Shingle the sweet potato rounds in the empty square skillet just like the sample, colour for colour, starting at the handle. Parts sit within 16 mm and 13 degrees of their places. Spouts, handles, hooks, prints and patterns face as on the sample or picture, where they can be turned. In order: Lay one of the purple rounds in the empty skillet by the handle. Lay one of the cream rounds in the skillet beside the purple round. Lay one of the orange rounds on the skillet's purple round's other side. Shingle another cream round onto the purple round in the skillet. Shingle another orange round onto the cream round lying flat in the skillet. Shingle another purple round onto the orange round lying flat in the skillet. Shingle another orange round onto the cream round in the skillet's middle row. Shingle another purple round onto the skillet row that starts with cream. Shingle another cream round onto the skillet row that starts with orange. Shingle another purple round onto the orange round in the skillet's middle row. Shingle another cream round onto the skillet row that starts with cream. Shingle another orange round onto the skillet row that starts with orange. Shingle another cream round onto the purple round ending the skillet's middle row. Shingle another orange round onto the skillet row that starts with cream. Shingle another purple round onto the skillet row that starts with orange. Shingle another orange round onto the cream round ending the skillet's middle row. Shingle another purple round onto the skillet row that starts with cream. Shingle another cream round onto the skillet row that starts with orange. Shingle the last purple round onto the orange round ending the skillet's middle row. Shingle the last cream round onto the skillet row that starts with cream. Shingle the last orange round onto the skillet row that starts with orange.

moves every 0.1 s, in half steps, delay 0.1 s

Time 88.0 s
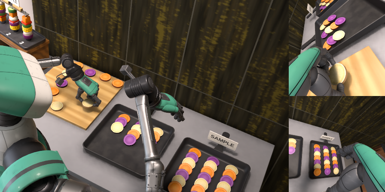C544 R536723456500600499585501553096t515488623i521606624m504606625r487607622l472604602e527715368 L474808551501600502406500535031t515485611i516423611m506456563r490458556l478458551e371762539

L586500434505492493500
L587500432505492493500
L587500432507492492500
L585498432507490492500
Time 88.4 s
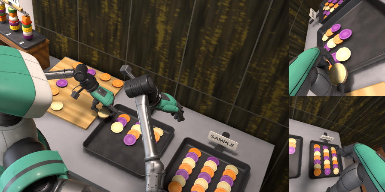C544 R536723456500600499585501553096t515488623i521606624m504606625r487607622l472604602e528715368 L493808537505600506404503529031t516485611i516423611m506455562r490458556l478458551e385771538

L585498432505490493500
L586500434505492493500
L586500434505492493500
L585502432507492492500
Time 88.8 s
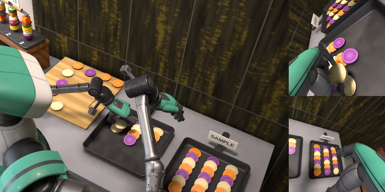C544 R536723456500600499585501553096t515488623i521606624m504606625r487607622l472604602e527715368 L512808523509599511403506523031t516485611i516423611m506455562r490458556l478458551e403779532

L585508432507492492500
L581516437505492493500
L566532448505492493500
L548544461505492493500
